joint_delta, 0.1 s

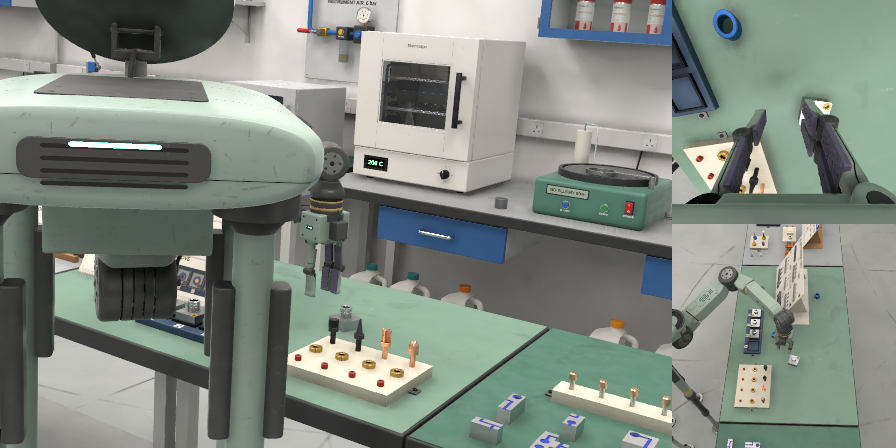R joints -9 107 85 99 72 93 -128, 593 -340 92, -1 1 -100, 59 -81 -1, 45. Torso joints 607. Base. Camera -1010 -48 584, 96 -19 -22, -18 -98 7

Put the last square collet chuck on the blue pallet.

R560491518434519497558500 B500500500
